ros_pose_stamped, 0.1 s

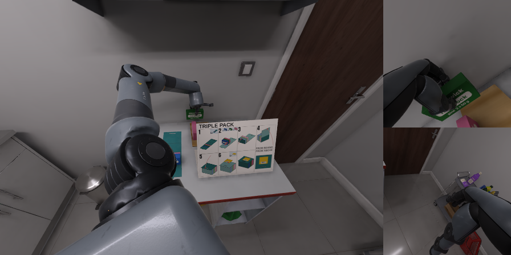R 328 -497 415, 0 0 -100, 100 0 0, 96, tips 17 -13 122, 29 106 123, 6 107 125, -18 107 121. L 527 672 147, 9 17 -98, -47 -86 -19, 27, tips 17 -24 123, 25 -67 125, 6 -67 124, -14 -68 121. Base. Head 57 43. Camera 96 69 674, 40 61 -68, 84 -55 0
right_pose: {position: {x: 0.3279, y: -0.4967, z: 0.4147}, orientation: {x: -0.707, y: -0.707, z: 0.001, w: 0.000}}
right_gripper: {position: 0.0960}
right_thumb: {thumb_x: 0.0168, thumb_y: -0.0127, thumb_z: 0.1219}
right_index: {index_x: 0.0291, index_y: 0.1060, index_z: 0.1235}
right_middle: {middle_x: 0.0056, middle_y: 0.1070, middle_z: 0.1246}
right_ring: {ring_x: -0.0180, ring_y: 0.1068, ring_z: 0.1211}
left_pose: {position: {x: 0.5274, y: 0.6716, z: 0.1468}, orientation: {x: -0.965, y: 0.246, z: -0.023, w: 0.093}}
left_gripper: {position: 0.0268}
left_thumb: {thumb_x: 0.0170, thumb_y: -0.0238, thumb_z: 0.1233}
left_index: {index_x: 0.0253, index_y: -0.0668, index_z: 0.1247}
left_middle: {middle_x: 0.0056, middle_y: -0.0674, middle_z: 0.1244}
left_ring: {ring_x: -0.0144, ring_y: -0.0676, ring_z: 0.1213}
base: {forward: 0.0000, left: 0.0000, turn_left: 0.000}
head: {pan: 0.990, tilt: 0.745}

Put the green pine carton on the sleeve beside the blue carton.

right_pose: {position: {x: 0.3272, y: -0.4967, z: 0.4150}, orientation: {x: -0.707, y: -0.707, z: 0.000, w: 0.000}}
left_pose: {position: {x: 0.4786, y: 0.6757, z: 0.1703}, orientation: {x: -0.966, y: 0.249, z: -0.016, w: 0.072}}
left_gripper: {position: 0.0118}
left_thumb: {thumb_x: 0.0179, thumb_y: -0.0326, thumb_z: 0.1216}
left_index: {index_x: 0.0254, index_y: -0.0626, index_z: 0.1233}
left_middle: {middle_x: 0.0056, middle_y: -0.0652, middle_z: 0.1240}
left_ring: {ring_x: -0.0144, ring_y: -0.0657, ring_z: 0.1205}
base: {forward: -0.0001, left: 0.0000, turn_left: 0.000}
